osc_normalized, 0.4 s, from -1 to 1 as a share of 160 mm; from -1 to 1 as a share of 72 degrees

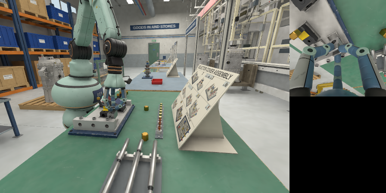R 328 -348 898, -6 -12 -99, 50 -86 7, 16, tips 0 -18 146, 9 5 143, -16 9 147. Base. Camera 543 -886 1120, -14 95 -29, 99 14 -2

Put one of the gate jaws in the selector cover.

[-0.019, 0.014, -0.028, 0.022, -0.004, 0.007, 1.00, 0.000, 0.000, 0.000, 0.000, 0.000, 0.000, 0.000, 0.000, 0.000, 0.000, 0.000, 0.000]
